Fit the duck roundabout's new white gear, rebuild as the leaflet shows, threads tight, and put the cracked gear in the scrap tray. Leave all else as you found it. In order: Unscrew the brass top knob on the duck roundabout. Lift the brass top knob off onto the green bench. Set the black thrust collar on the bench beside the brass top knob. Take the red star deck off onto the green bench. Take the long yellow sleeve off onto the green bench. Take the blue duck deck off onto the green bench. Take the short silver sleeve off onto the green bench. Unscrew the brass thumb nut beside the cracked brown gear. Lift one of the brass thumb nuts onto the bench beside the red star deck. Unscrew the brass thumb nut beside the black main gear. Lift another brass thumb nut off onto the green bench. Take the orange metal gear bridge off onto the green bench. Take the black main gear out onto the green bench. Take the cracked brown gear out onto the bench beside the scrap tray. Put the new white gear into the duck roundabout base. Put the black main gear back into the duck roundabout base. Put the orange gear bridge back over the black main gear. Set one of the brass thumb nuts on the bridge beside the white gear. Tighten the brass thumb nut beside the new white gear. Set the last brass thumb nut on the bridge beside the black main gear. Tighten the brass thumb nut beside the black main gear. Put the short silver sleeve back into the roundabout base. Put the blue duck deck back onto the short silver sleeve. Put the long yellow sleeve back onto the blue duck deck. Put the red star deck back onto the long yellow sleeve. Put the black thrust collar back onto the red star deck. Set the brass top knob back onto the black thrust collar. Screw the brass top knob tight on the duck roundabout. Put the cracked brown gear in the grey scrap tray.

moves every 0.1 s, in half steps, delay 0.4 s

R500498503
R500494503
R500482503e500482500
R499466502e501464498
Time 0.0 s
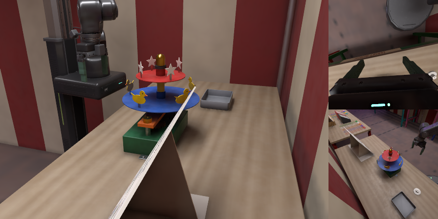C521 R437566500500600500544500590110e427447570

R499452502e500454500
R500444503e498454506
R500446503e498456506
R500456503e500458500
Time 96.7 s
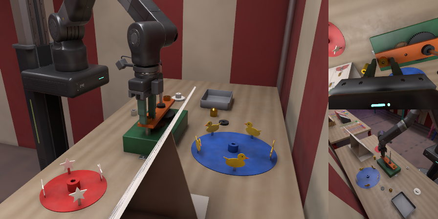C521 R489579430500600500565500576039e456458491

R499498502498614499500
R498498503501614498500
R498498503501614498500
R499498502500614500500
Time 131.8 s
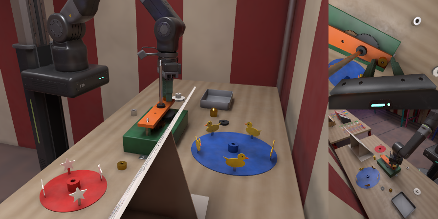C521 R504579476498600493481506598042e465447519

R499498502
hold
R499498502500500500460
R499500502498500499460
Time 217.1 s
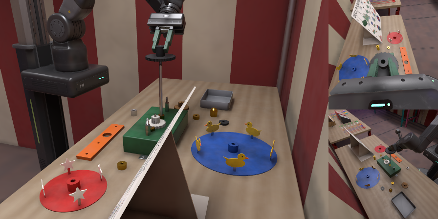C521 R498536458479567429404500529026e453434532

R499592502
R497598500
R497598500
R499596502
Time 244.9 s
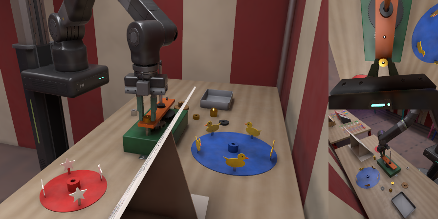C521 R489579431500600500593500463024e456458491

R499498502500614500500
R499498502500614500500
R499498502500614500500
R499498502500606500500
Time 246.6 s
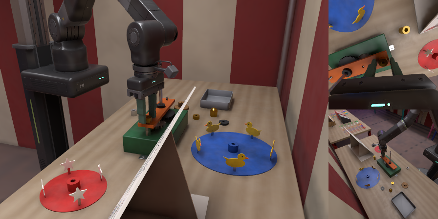C521 R489579430500600500451500413038e456458491

R500498503498386499500
R499498502498386499500
R499498502500386500500
R499498502500386500500
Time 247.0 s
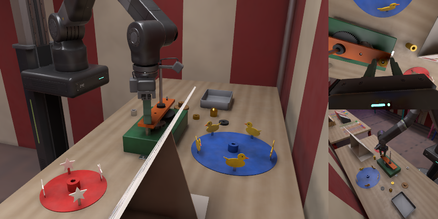C521 R489579430500600500527500404038e456458491

R500500503500388500500
R499498502500388500500
R499498502500386500500
R499498502500386500500
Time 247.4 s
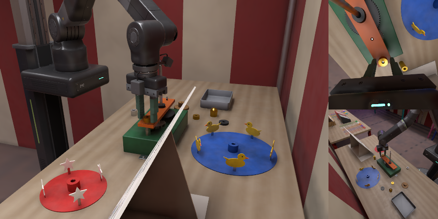C521 R489579430500600500590500455038e456458491

R499498504500386500500
R500498503500386500500
R499498502498386499500
R499498502498386499500
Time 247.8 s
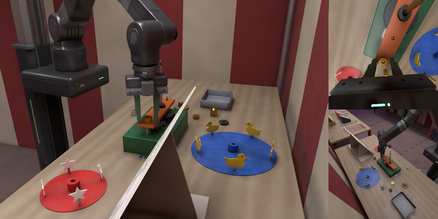C521 R489579430500600500593500536038e456458491

R498498503499386502500
R500498503499386502500
R500498503500386500500
R499498502500388500500
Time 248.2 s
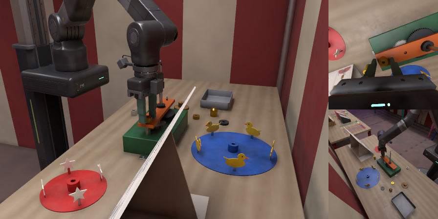C521 R489579430501600500535500594038e456458491

R499498502500388500500
R499498502500386500500
R499498502498386499500
R499498502498386499500
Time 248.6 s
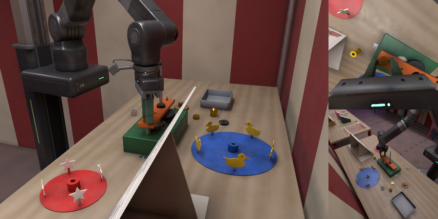C521 R489579430500600500455500589038e456458491

R499498504500386500500
R500498503500386500500
R499498502500386500500
R499498502500412500500
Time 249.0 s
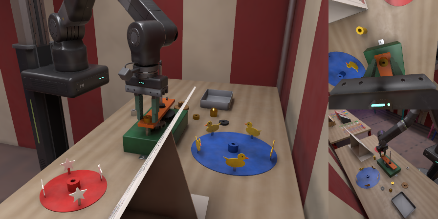C521 R489579430500600500403500526038e456458491

R499498502500456500500
hold
hold
R498498503500502500462
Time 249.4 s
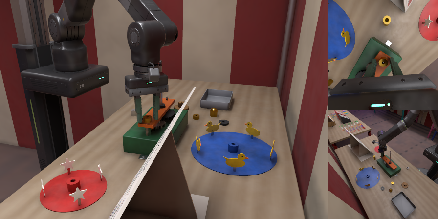C521 R489579430500600500413500451038e456458491

hold
R500498503
hold
hold
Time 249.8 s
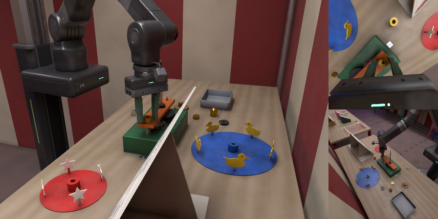C521 R489579430500600500415500447038e456458491

hold
R499498502498506499500
R499498502498546499500
R499498502500588500500
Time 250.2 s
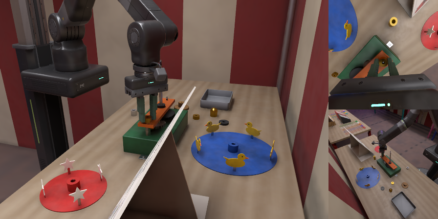C521 R489579430500600500415500447025e456458491

R499498502500610500500
R500498503500614500500
R500498503500614500500
R500498503500614500500
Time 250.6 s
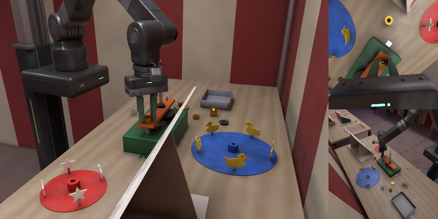C521 R489579430500600500403500477025e456458491

R500498503500614500500
R500498503500612500500
R500498503500612500500
R500498503500614500500
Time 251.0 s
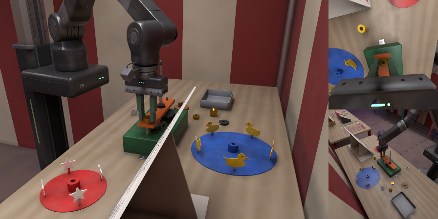C521 R489579430500600500418500557025e456458491

R500498503500614500500
R502498501500614500500
R502498501500614500500
R502498501500614500500
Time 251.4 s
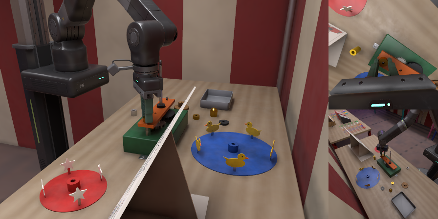C521 R489579430500600500487500599025e456458491

R502498501498614499500
R502498501498614499500
R500498500498614499500
R500498500500614500500
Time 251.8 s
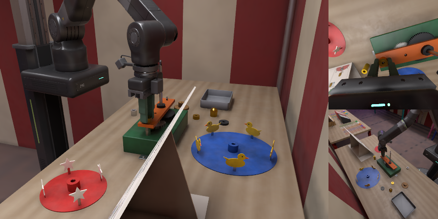C521 R489579431500600500565500576025e456458491

R500498500500614500500
R500498500498614499500
R500498500498614499500
R500498500500612500500
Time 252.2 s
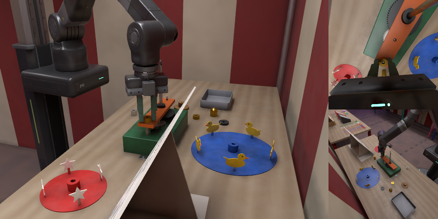C521 R489579431500600500600500503025e456458491

R500498500500612500500
R499498502500614500500
R499498502500614500500
R499498502500614500500
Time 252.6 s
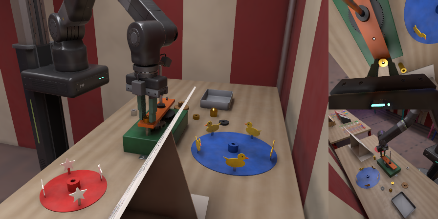C521 R489579431500600500570500428025e456458491

R499498502500614500500
R499498502500606500500
R499498502500568500500
R499498502500526500500
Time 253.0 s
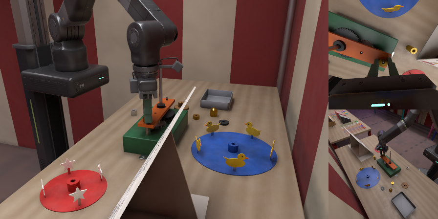C521 R489579430500600500493500400025e456458491

hold
hold
R499498502500500500514
hold
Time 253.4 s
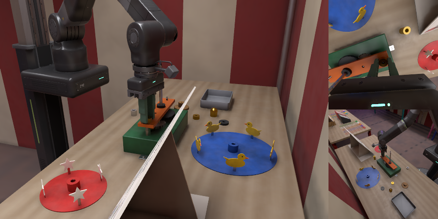C521 R489579430501600500445500416025e456458491

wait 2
R498498503500492500500
R499498504500454500500
R500498503500412500500
R499498502500390500500
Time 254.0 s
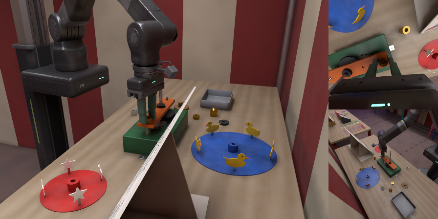C521 R489579430500600500445500416039e456458491

R499500502500386500500
R499498502500386500500
R500498503500386500500
R500498503498386499500
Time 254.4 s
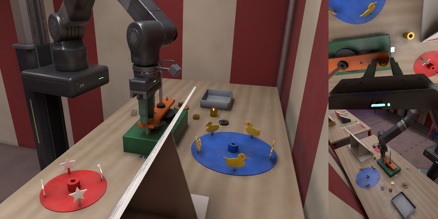C521 R489579430500600500485500401039e456458491

R499498502498386499500
R498498503500386500500
R499498502500386500500
R500498503500388500500
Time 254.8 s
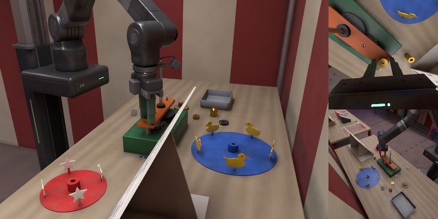C521 R489579430500600500564500423039e456458491

R499498502500388500500
R499498502500386500500
R499498502498386499500
R499498504498386499500
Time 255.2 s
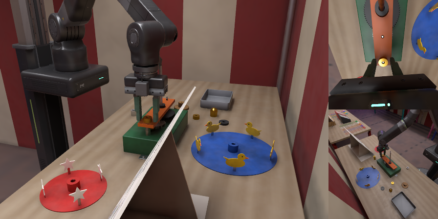C521 R489579430500600500600500496039e456458491

R498498503499386502500
R499498502499386502500
R500498503500386500500
R500498503500386500500
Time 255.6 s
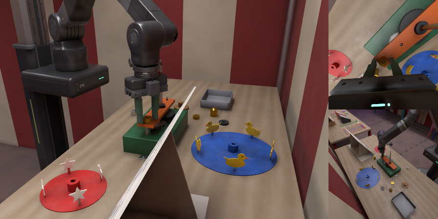C521 R489579430501600500571499571039e456458491

R499498502500388500500
R499498502500388500500
R499498502498386499500
R499498502498386499500
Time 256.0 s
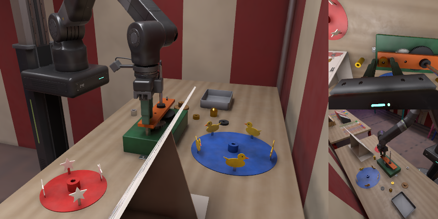C521 R489579431500600500494500600039e456458491

R499498502500386500500
R499498502500386500500
R500498503500386500500
R499498504500386500500
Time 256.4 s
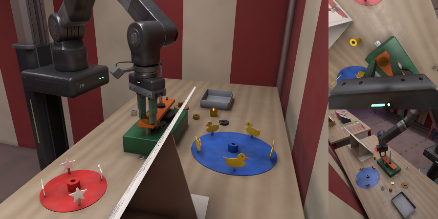C521 R489579430500600500422500563039e456458491

R500498503498394499500
R499498502498434499500
R499498502500476500500
R499498502500496500500
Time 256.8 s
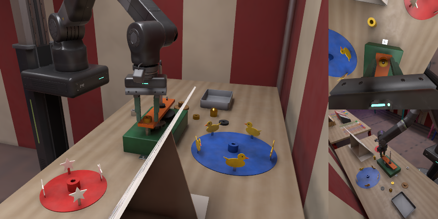C521 R489579430500600500401500484039e456458491

hold
R498498503500500500461
hold
hold
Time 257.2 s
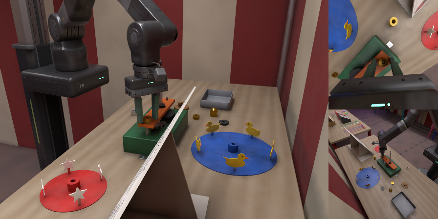C521 R489579430500600500415500447039e456458491

hold
hold
hold
R499498502500508500500
R499498502500546500500
